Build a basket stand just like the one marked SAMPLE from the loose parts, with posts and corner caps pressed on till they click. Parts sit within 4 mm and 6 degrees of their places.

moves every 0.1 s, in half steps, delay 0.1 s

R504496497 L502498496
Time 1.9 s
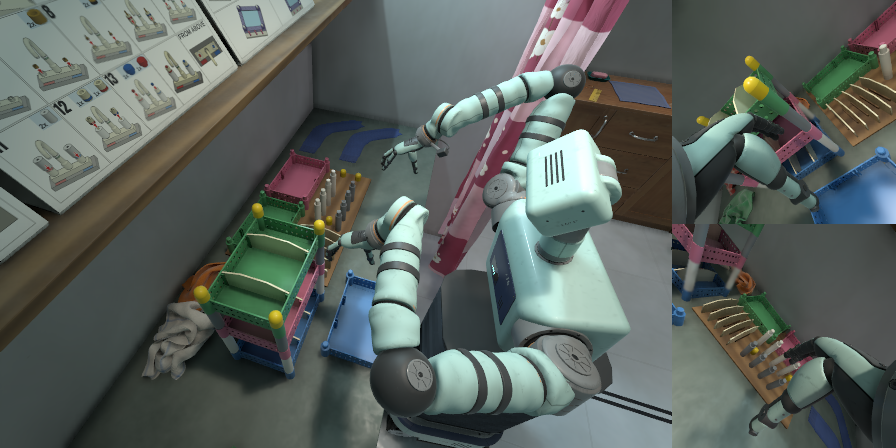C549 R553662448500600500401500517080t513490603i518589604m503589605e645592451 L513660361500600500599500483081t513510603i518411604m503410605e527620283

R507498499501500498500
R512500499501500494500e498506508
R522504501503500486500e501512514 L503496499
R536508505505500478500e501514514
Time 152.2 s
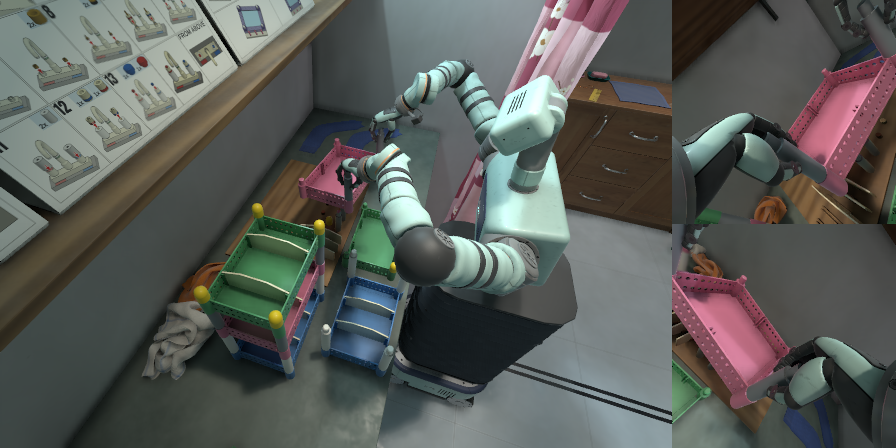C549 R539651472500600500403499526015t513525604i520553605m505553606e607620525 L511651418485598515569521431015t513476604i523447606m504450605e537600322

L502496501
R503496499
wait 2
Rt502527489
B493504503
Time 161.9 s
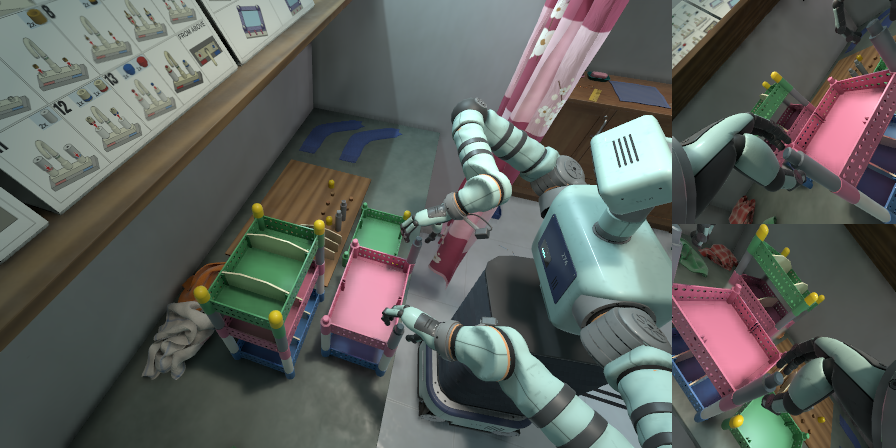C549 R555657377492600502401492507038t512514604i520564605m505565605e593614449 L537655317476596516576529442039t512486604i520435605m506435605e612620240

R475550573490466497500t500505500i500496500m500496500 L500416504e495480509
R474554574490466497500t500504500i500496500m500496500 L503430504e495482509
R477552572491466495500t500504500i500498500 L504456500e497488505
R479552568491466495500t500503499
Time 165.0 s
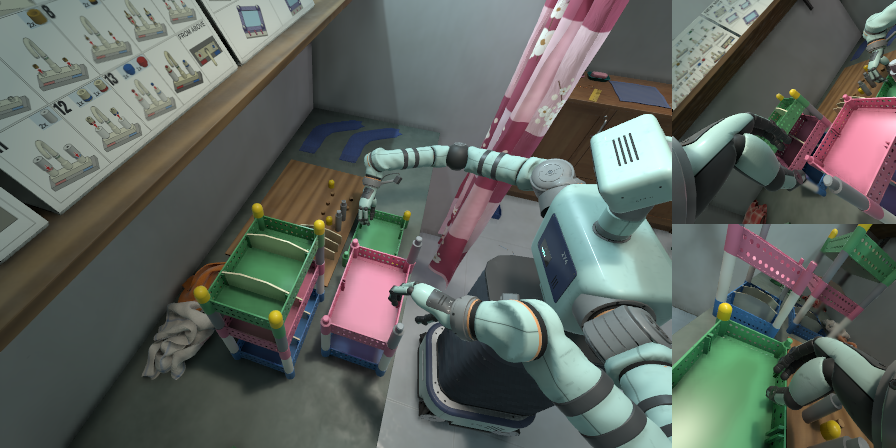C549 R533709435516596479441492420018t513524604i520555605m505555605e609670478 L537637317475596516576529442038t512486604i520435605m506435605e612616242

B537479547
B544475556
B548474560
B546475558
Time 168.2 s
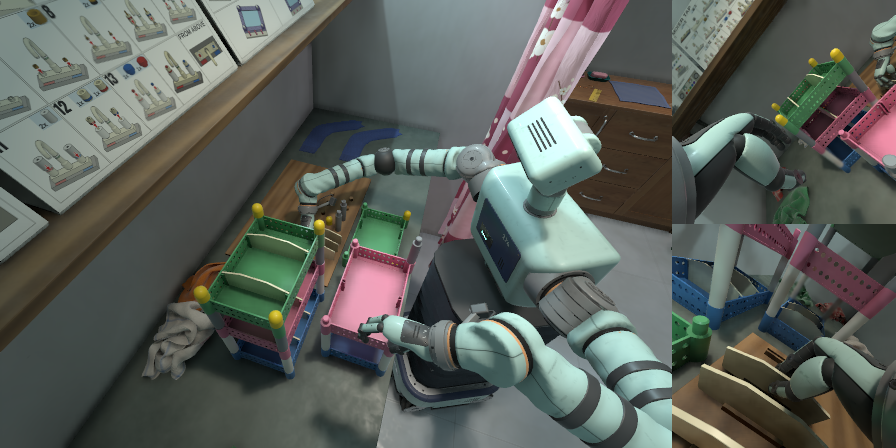C549 R486720414522596484466492406001t513530605i521543606m506544606e547676475 L523637302472596508590529467038t512486604i520435605m506435605e617616252

R500498500i498495498
Rt501510497i498493498m500495498
R502498501
Ri499495498
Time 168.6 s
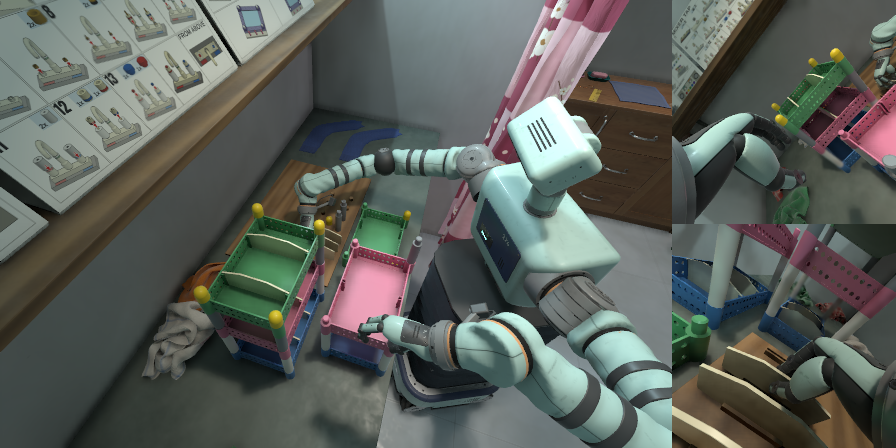C549 R485721414522596484466492406000t513530604i520542606m505543605e547676475 L523637302472596508590529467038t512486604i520435605m506435605e617616252

hold
R502490501
R502474501
R504448500
R510420498
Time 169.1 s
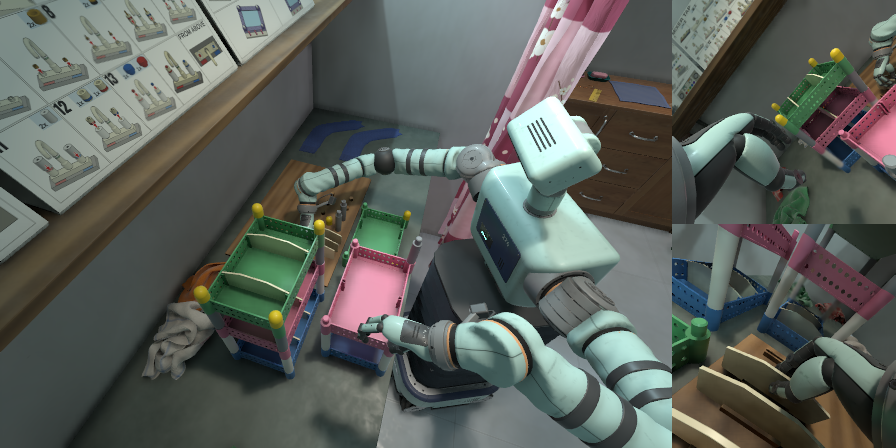C549 R485718414522596484466492406000t513531605i521542606m506543605e547675475 L523637302472596508590529467038t512486604i520435605m506435605e617616252

R518404496
R529398493
R540402489
R549404485
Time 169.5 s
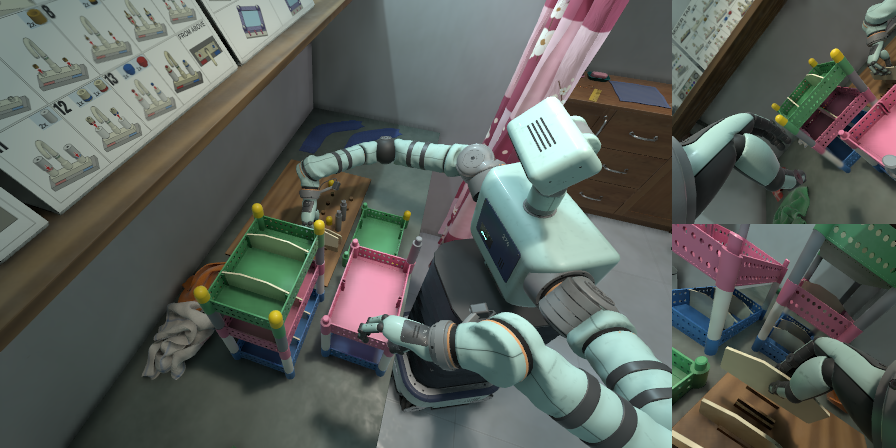C549 R489699413521596485466492406000t513531605i521542606m506543605e547666481 L523637302472596508590529467038t512486604i520435605m506435605e617616252

R555408482
R558408481
R556412476
R557416465
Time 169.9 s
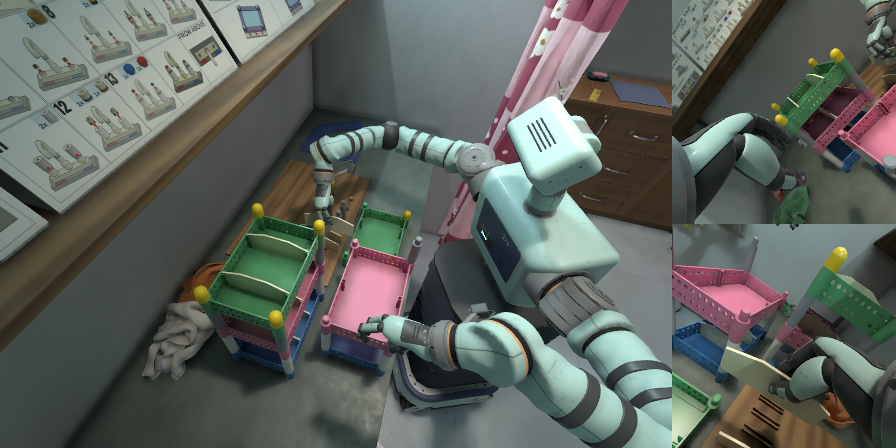C549 R500679409521597485466492406000t513531605i521542606m506543605e549656486 L523637302472596508590529467038t512486604i520435605m506435605e617616252

R558426452
R556440434
R548456419
R542474409
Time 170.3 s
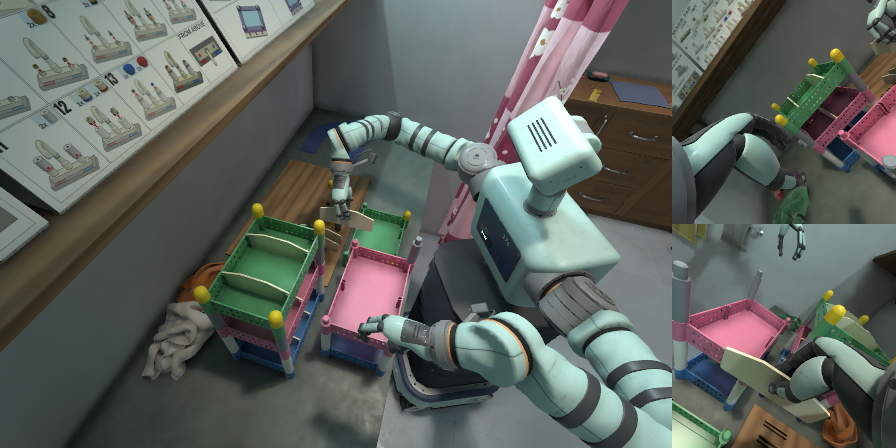C549 R512664399521596485466493406000t513531605i521542606m506543605e547647485 L523637303472596508590529467038t512486604i520435605m506435605e617616252

R536488403
R532496402498498499500
R531502399t502511496
R531504401
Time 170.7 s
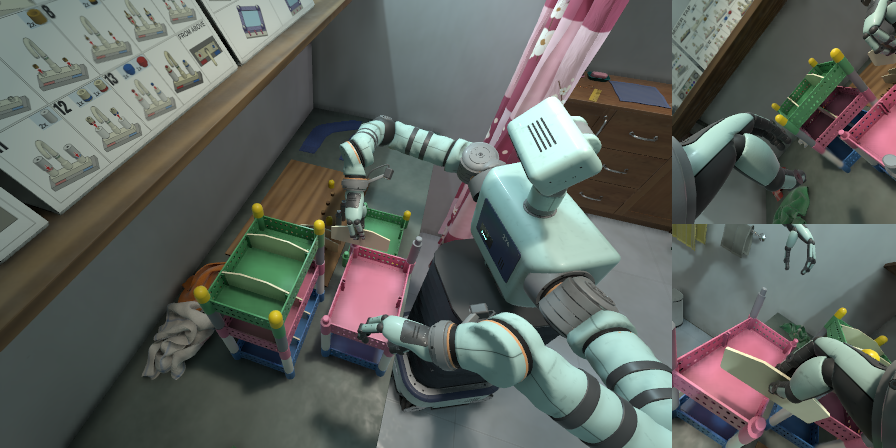C549 R520661377522596485467493406000t513531605i521542606m506543605e539644472 L523637302472596508590529467038t512486604i520435605m506435605e617616252

R529504404
R527510412
R520518438
R510524473
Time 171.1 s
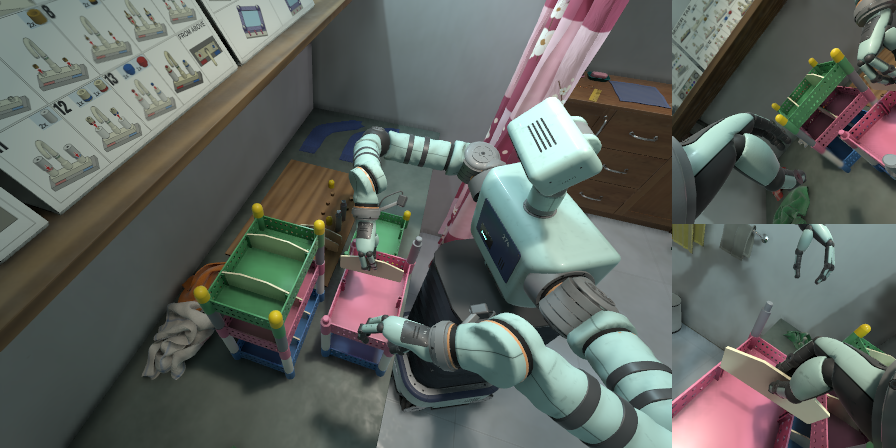C549 R526663356523596485467493406000t513531604i521542606m506543605e533644455 L523637302472596508590529467038t512486604i520435605m506435605e617616252

R504524497
R502514505
R501506503
hold
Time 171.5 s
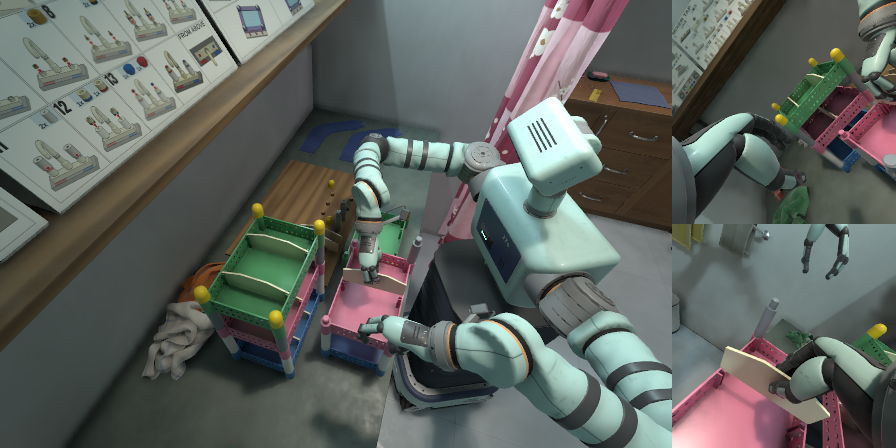C549 R527668352522596484467492406000t513531604i521542606m506543605e532647452 L523637302472596508590529467038t512486604i520435605m506435605e617616252

hold
hold
hold
hold
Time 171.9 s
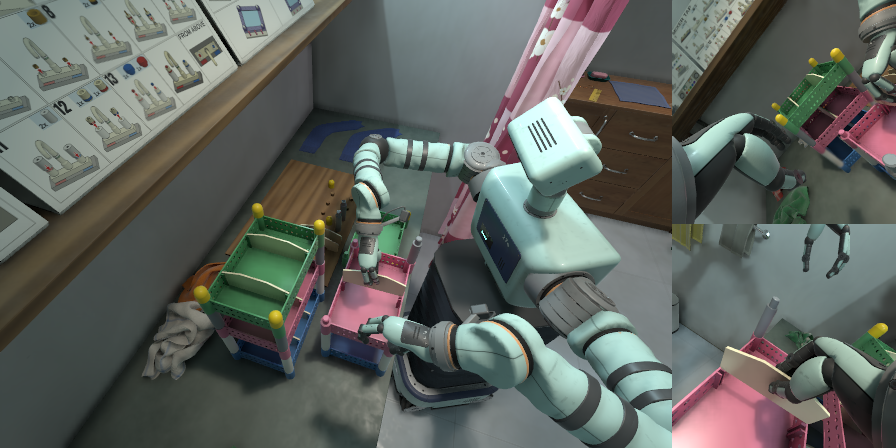C549 R527668352522596484467492406000t513531604i521542606m506543605e532647452 L523637302472596508590529467038t512486604i520435605m506435605e617616252

hold
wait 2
R504498502502502501500
R504500502504502500500
R501502503506502501500
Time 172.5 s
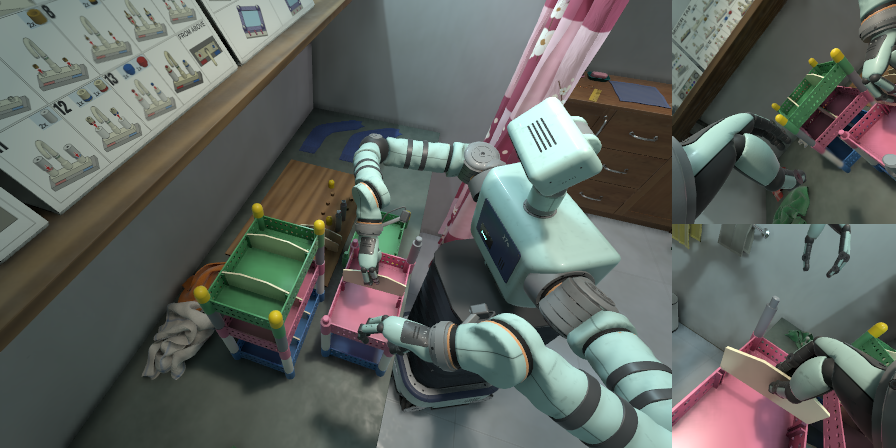C549 R527668352522596485466493406000t513531604i521542606m506543605e532647452 L523637302472596508590529467038t512486604i520435605m506435605e617616252

R501502503504504500500
R502502501504502500500
hold
R504502502
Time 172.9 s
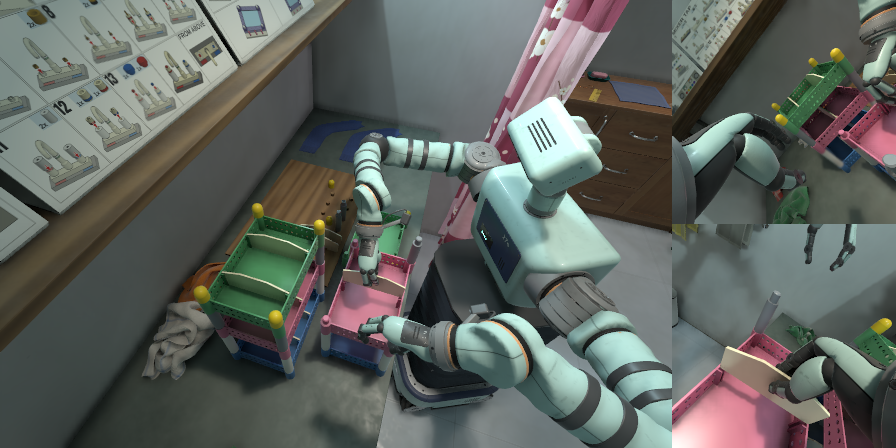C549 R527669352522597489465497406000t513531604i521542606m506543605e532645451 L523637302472596508590529467038t512486604i520435605m506435605e617616252

R503508504
R503512504
R501512503
R502510501500502500500
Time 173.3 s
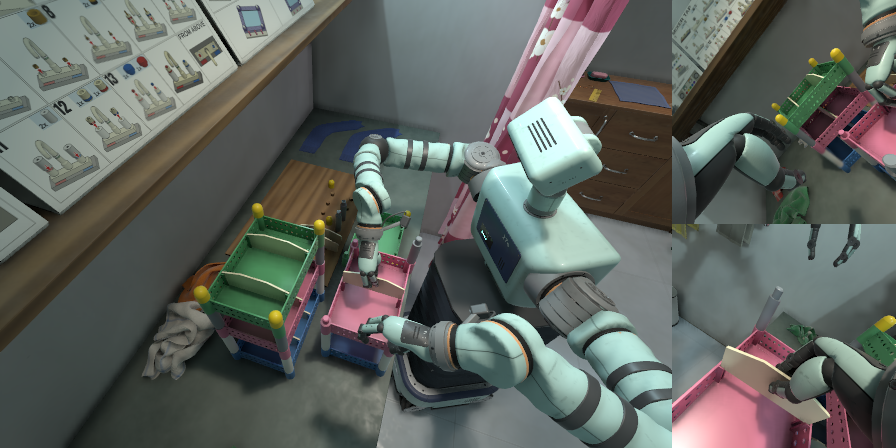C549 R527672352522597489465497406000t513531604i521543606m506543605e532646451 L523637302472596508590529467038t512486604i520435605m506435605e617616252

R504506502
hold
hold
hold
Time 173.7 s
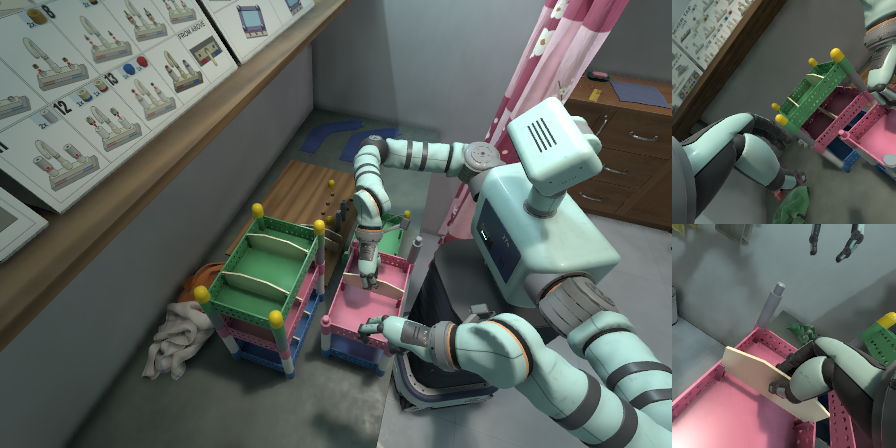C549 R527673352522597489464497407000t513531604i521543606m506543605e532647451 L523637302472596508590529467038t512486604i520435605m506435605e617616252

hold
hold
R501496503
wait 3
R503512504
R503526504
R501532503
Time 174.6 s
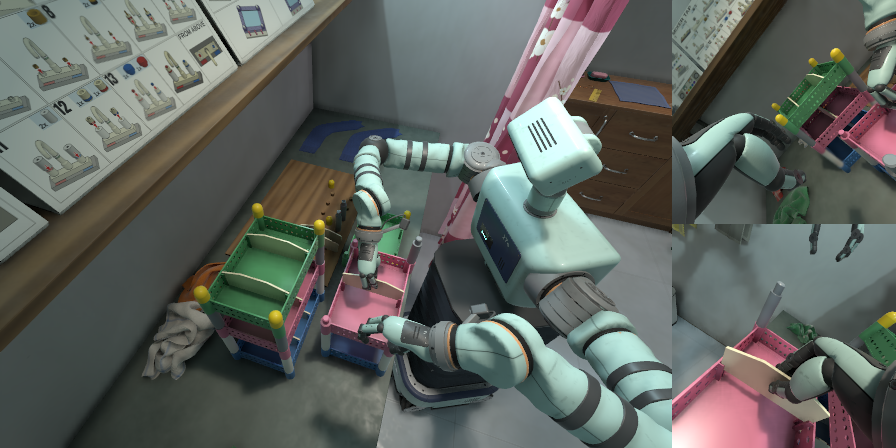C549 R527675352522597489464497407000t513531604i521543606m506543605e532648451 L523637302472596508590529467038t512486604i520435605m506435605e617616252

R501530503
R503520504
R503510504
hold
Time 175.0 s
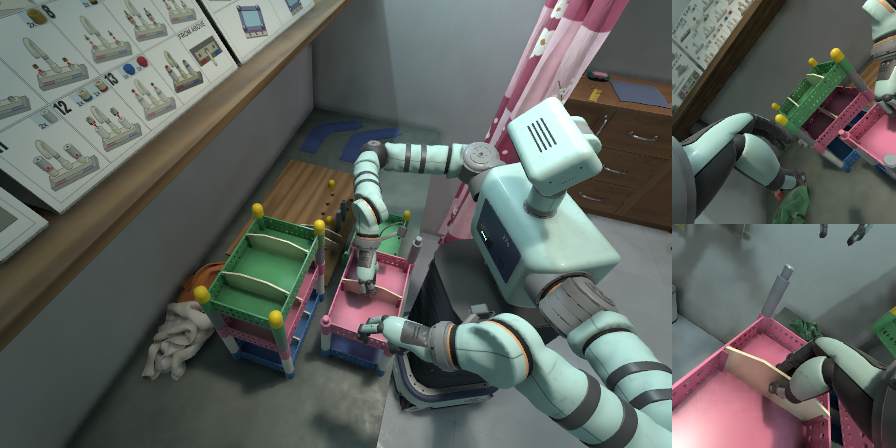C549 R527681352522597489464497407000t513531604i521543606m506543605e532653452 L523637302472596508590529467038t512486604i520435605m506435605e617616252

hold
Rt501508498i499496499m499496499
R502496501t500503499i500499499m500499499
Rt500499500i500501500m500501500
Rt500499500
Rt500499500i501505501m500502500
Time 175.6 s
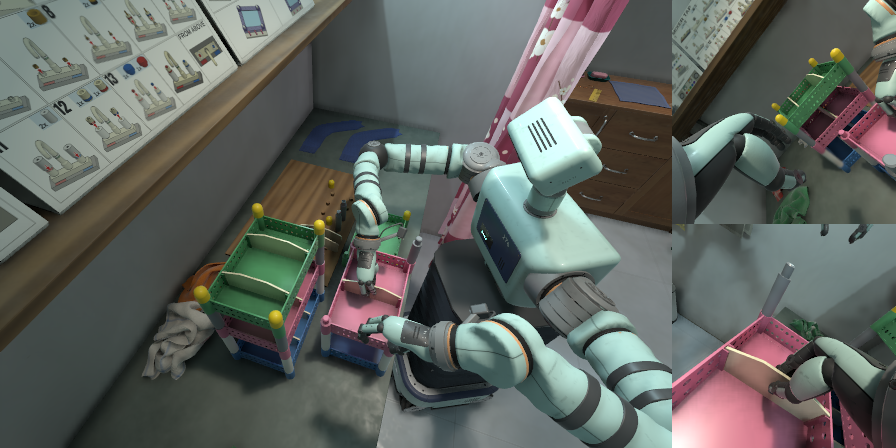C549 R527682352522597489464497407001t513529605i521543606m506544605e532653452 L523637302472596508590529467038t512486604i520435605m506435605e617616252

R503496504t500498500i501506501m500503500
Rt500495500i501509500m500508500
Rt500493500i500511498m500509500
Rt500496500i499508498
R501494503t500499500i499507499
